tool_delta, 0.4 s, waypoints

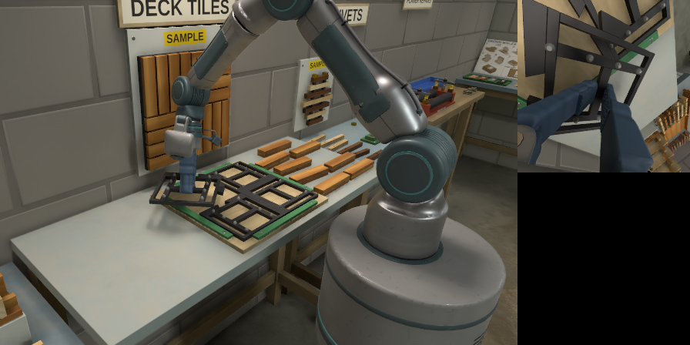R -160 504 933, 0 93 -37, -4 -37 -93, 12. Base. Camera 582, 2 43 90, 100 -5 0

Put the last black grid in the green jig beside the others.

R510459492500484539495 B500500500
